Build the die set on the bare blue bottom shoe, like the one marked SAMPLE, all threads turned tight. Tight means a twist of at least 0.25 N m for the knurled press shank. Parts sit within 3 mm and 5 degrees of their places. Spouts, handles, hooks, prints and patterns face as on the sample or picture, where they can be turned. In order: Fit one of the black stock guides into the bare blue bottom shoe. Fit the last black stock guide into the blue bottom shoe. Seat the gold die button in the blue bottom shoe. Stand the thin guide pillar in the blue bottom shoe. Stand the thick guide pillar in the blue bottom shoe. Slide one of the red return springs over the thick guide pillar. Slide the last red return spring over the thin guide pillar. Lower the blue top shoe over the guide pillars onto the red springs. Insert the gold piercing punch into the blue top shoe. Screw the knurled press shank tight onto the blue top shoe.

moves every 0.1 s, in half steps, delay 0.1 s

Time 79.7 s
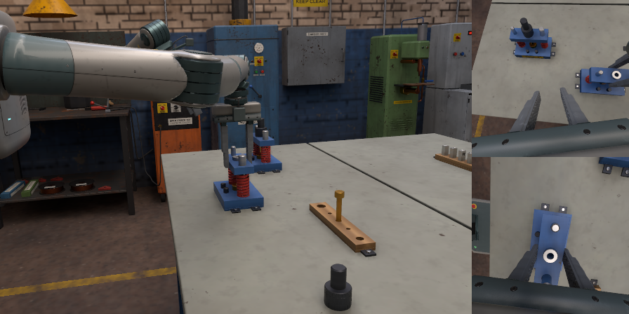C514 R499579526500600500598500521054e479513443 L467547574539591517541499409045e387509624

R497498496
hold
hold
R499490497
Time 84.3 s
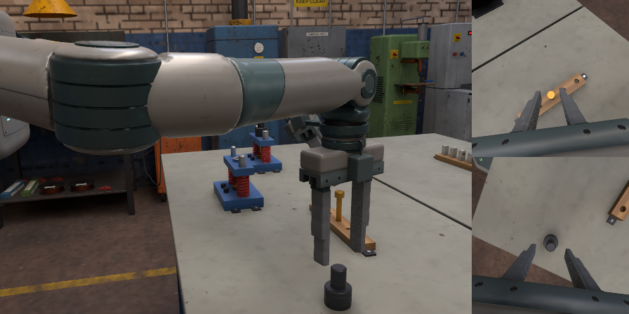C514 R539581394500600499586500552066e468511347 L556574470549586488475501403041e457520533

hold
L498496504
R497496505 L496496507
R498496508
L496498507
hold
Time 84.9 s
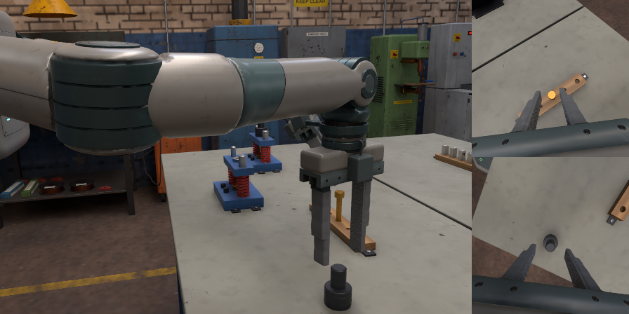C514 R539581395500600499586500552066e468511347 L557574471549586488475501403041e457520534

hold
hold
L504514495
L512530490497500501500
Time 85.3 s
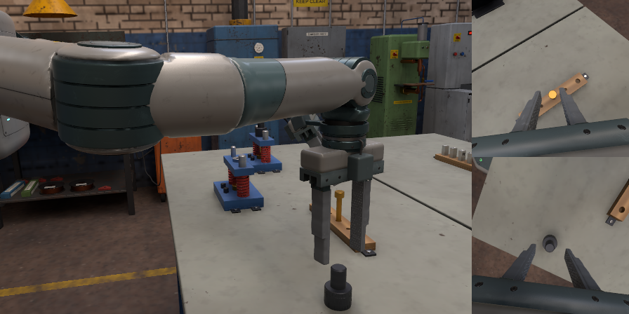C514 R539581395500600499586500552066e468511347 L557574471549586488475501403041e457521534

L510542489
R497498501 L505538494
L499526497
hold
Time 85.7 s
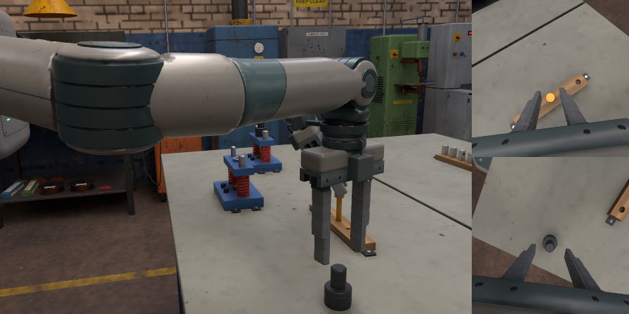C514 R539581395500600499586500552066e468511347 L559581469549586487475499403041e457523530

hold
hold
hold
L496496503500500500460
L496496503500500500460
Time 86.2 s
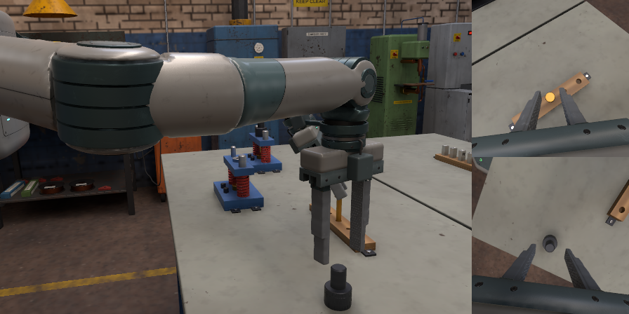C514 R539581395500600499586500552066e468511347 L559582469549586487475500403041e457524529

L496496503500500500474
hold
L497486501
L497466501
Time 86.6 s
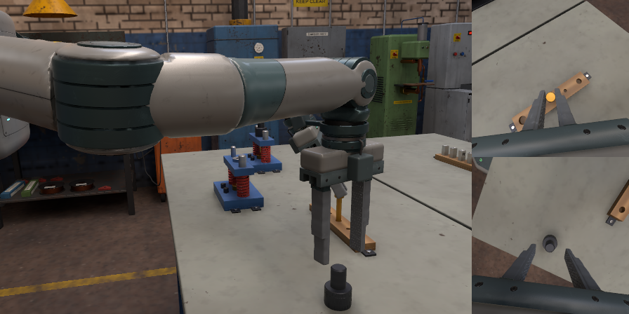C514 R539581395500600499586500552066e468511347 L559582469549586487475500403020e457524529

L489440508500498500500
L479416521500496500500
L460404541500492500500
L440402558500490500500
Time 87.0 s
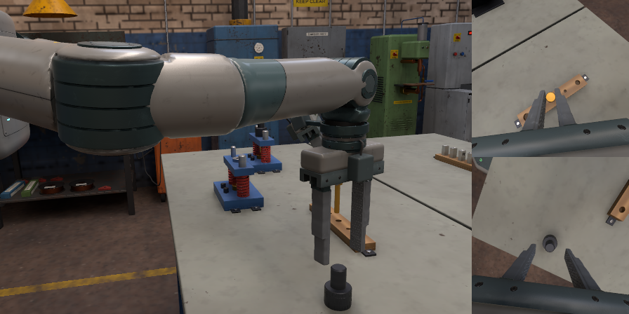C514 R539581395500600500586500552066e468511347 L557572471549586488476500403020e458520532

L424412574500488500500
L414422585498488499500
L407434590499488502500
L405440594499488502500
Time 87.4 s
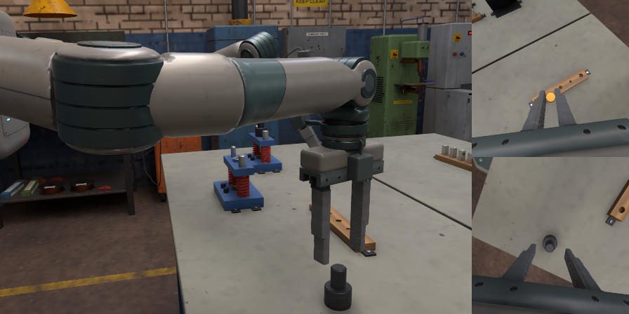C514 R539581395500600499586500552066e468511347 L545558483551586491483500401020e455515549

L402448595499488502500
L401454596499488502500
L398460599499488502500
L397466601499488502500
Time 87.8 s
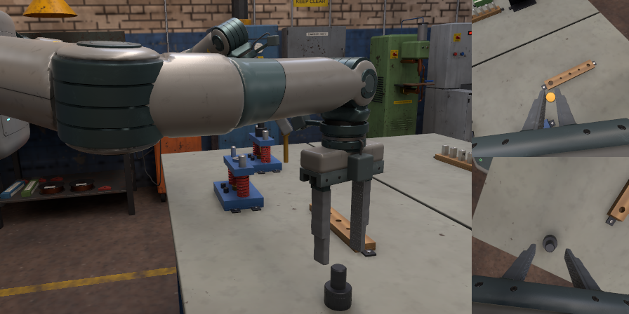C514 R539581395500600500586500552066e468511347 L529549499551586494490499401020e449513568

L397474601499488502500
L397482601501488503500
L401494596501488503500
L409508589499490502500
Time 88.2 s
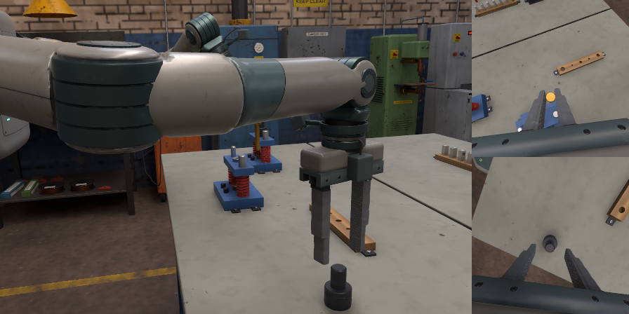C514 R539581395500600499586500552066e468511347 L512545515551586497497499400020e439512586

L428526569499492502500
L454540544499494502500
L477540520
L492526507
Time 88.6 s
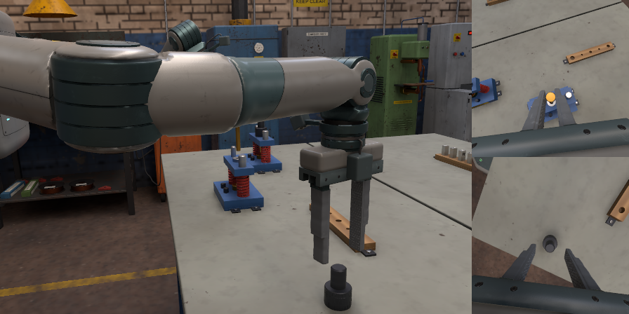C514 R539581395500600499586500552066e468512347 L501549526551586499501498400020e428515597

hold
hold
hold
R496514500 L496502503
R494534499 L496506503
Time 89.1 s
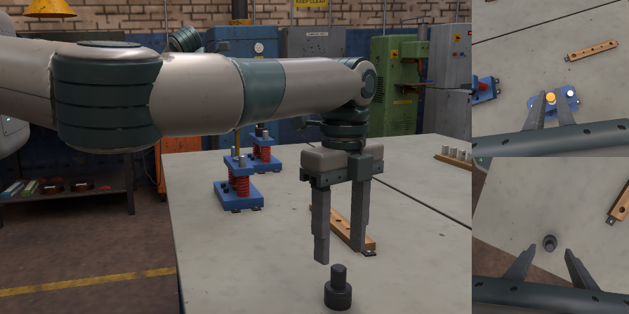C514 R539581395500600499586500552066e468512347 L501552526551586500502498400020e427517598

R495558497 L497514501
R496568500 L497522501
R497570501 L497540501e492522503
R497568501 L497560501e491528500
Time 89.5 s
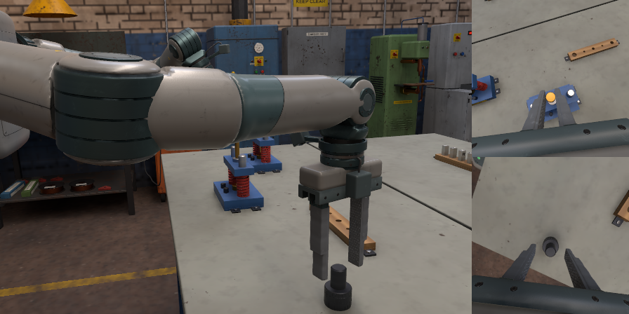C514 R539589395500600499586501552066e468515348 L501554527551586500502498400020e426519598

R497556501 L497572501
R497542501 L496572503
R497522501 L496560503
L496544503
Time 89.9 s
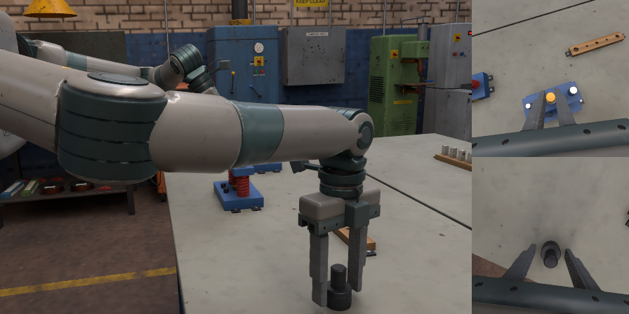C514 R538600395500600499586501552066e468520349 L501565527550586500502499400020e424524599

R497500501 L497524501
hold
hold
hold
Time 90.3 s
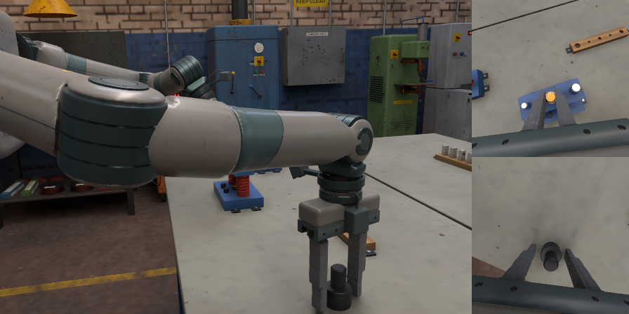C514 R538601395500600499586500552066e467521349 L501571527551586499502498400020e423528599

R497496501500500500460 L497500501500500500517
R497496501500500500460
R497496501500500500460
R497496501500500500490
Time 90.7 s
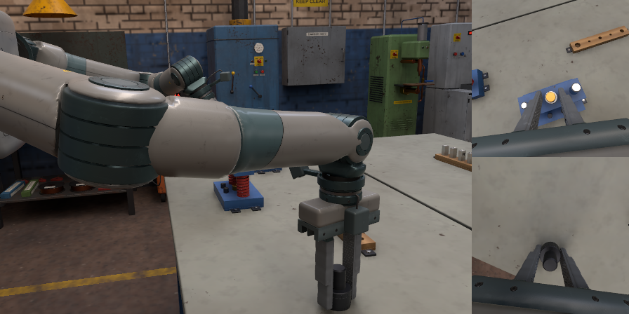C514 R538601395500600499586500552042e468521349 L501571527551586500502499400037e423528599

R499486502500498500490 L497488501500498500500
R497468505500494500490 L496470503
R494444522500486500500 L488452512500494500500
R484424546500476500500 L472438529499490502500
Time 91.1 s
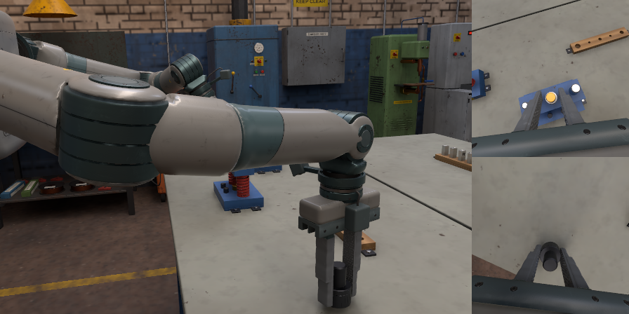C514 R538599395500600499585501553042e468520349 L501569527551586500503499400037e423527598

R474416576500468500500 L453434550501484503500
R469418599500460500500 L438434572500480504500
R465428612500456500500 L425442584500478504500
R465438617500454500500 L422446591500476504500e442458554
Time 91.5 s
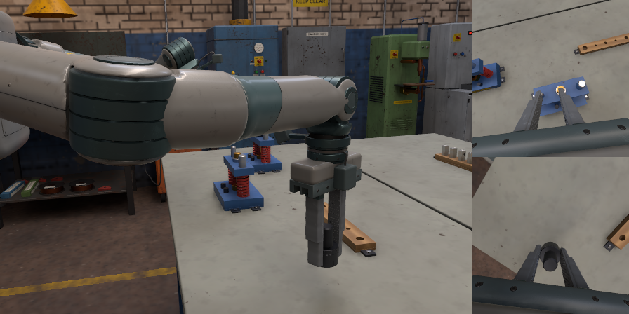C514 R535587408500600499573500569042e470515351 L493558535549587505512499401037e421521603

R461444619500454500500 L418452594502476505500
R461450619502454501500 L419456596501476507500
R461454621502454501500e534482570 L418460598499476506500
R462456622502454501500e535478578 L419464601499474506500
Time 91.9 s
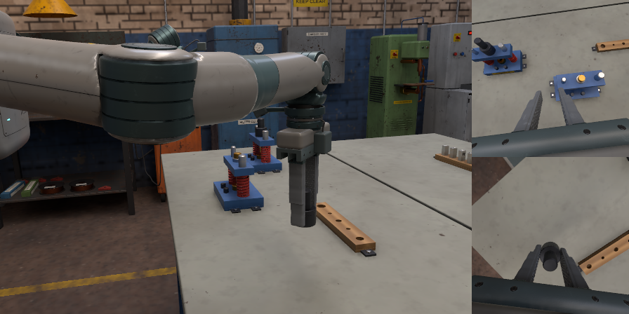C514 R529578428500600500552500586042e475512360 L480550551545588511525499403037e409514612

R461458624500454500500 L423468602499474506500
R461460624500454500500 L426472606499476506500
R460464623500452500500 L435480604500478504500
R460466623502452501500 L449488600500478504500
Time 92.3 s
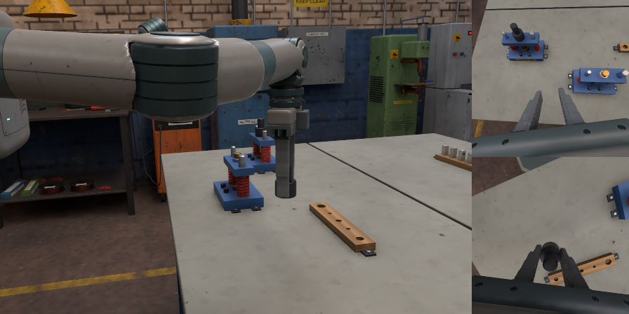C514 R523571449500600499527501596042e481508373 L467545569541590517539499408037e393510621

R461468624502454501500 L470500583500482504500
R462470622502454501500 L496512563501486503500
R462472622501454498500 L510516538
R462474622501454498500
